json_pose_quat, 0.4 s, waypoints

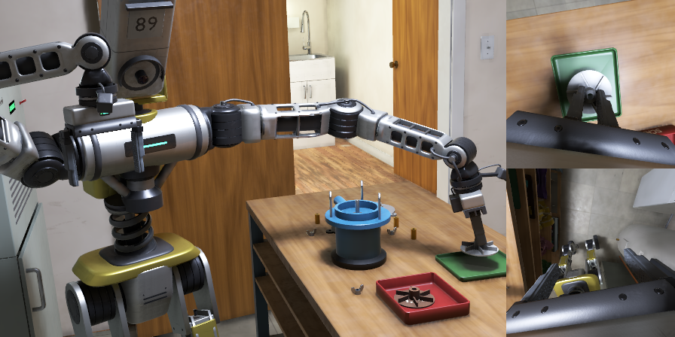R 295 -170 1224, 0 0 -100, 0 -100 0, 110. L 466 639 934, 17 17 -97, 71 -71 0, 20. Base. Camera 1349 -557 1497, -81 53 -25, 56 83 -6
{"right": {"position": [0.295, -0.170, 1.224], "rotation": [0.000, -1.000, 0.000, 0.000], "gripper": 0.110}, "left": {"position": [0.466, 0.639, 0.934], "rotation": [0.045, -0.917, -0.381, -0.112], "gripper": 0.020}, "base": [0.000, 0.000, 0.000]}

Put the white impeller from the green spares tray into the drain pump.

{"right": {"position": [0.295, -0.171, 1.224]}, "left": {"position": [0.466, 0.639, 0.933], "rotation": [0.046, -0.917, -0.381, -0.113], "gripper": 0.000}, "base": [0.000, 0.000, 0.028]}
